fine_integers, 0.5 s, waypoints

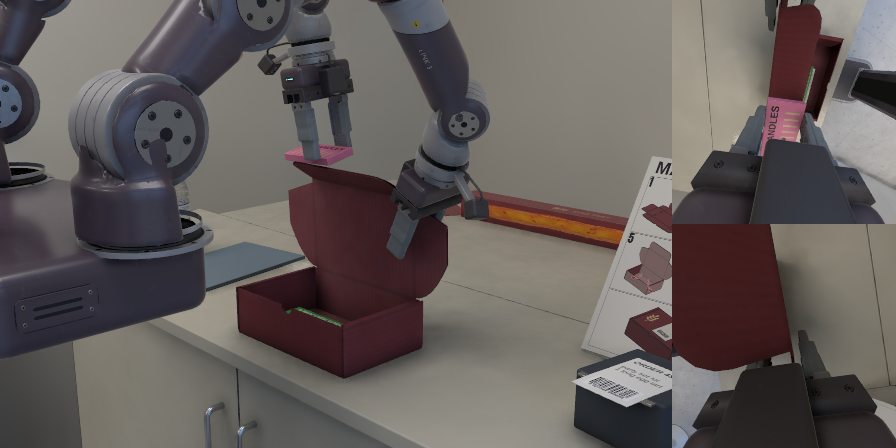R 517 -102 161, 8 48 -88, 100 1 10, 40. L 485 37 283, 8 -12 -99, -100 -1 -8, 51. Base. Camera -327 -924 486, 63 73 -25, 76 -65 -1
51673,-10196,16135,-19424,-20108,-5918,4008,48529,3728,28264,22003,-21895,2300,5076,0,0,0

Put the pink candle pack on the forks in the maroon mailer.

51396,-15347,20779,-21267,-21601,-3356,3993,51008,14871,25480,21508,-21499,3052,3589,-1,-2,1
